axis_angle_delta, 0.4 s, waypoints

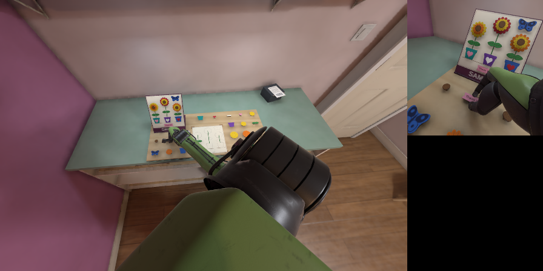R 552 -219 25, 26 29 -92, 82 -57 5, 5, tips 15 33 124, 16 61 125, 6 44 71, -10 40 63. Base. Head -46 57. Camera 97 -50 756, 37 -39 -84, -72 -69 0

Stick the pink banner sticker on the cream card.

position: 0.1 -0.1 0.2; rotation: -0.86 -0.46 -0.23 0.1; gripper: 0.0; thumb: 0.1 1.3 -0.4; index: 0.2 -1.2 -0.4; middle: 0.0 0.0 -0.4; ring: 0.0 0.0 -0.4
base: 0.0 0.0 0.0
